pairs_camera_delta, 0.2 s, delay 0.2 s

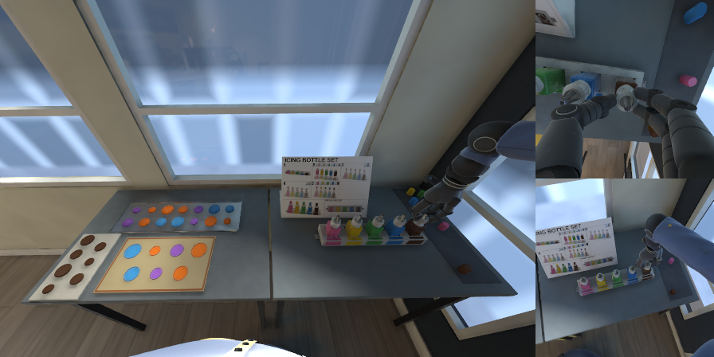R 626 154 719, 4 75 67, 100 -9 4, 24, tips 0 -23 176, 15 23 177, -15 24 177. Base. Camera 1526, -1 -75 -66

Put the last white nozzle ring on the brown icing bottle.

position x=+0 y=+0 z=+3 rotation rx=+0.7 ry=+34.0 rz=+29.5 grip=-15 thumb thumb_x=+0 thumb_y=+26 thumb_z=-11 index index_x=+0 index_y=-23 index_z=-9 middle middle_x=+0 middle_y=-22 middle_z=-8
